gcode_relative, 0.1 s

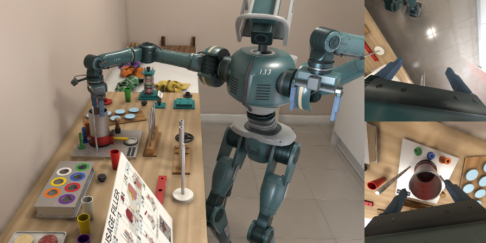R 453 -547 177, 0 0 -100, -43 -90 0, 96. L 400 338 389, 0 0 -100, 0 100 0, 110. Base. Camera 1422 610 826, -73 -53 -43, -59 81 1

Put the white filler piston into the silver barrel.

T1 G91 G1 X2.1 Y14.3 Z10.6 A0.0 B0.0 C0.0 S89.7
